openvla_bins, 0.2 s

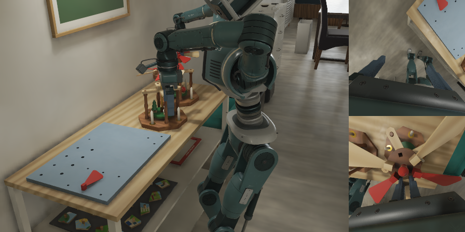R 46 -370 2111, 8 91 41, 4 -41 91, 14. L -18 -38 1153, 3 90 42, -12 -42 90, 110. Base. Camera 1613, -3 -91 -42

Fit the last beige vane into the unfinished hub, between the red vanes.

128 124 126 128 128 128 67 128 128 128 128 128 128 255 128 128 128
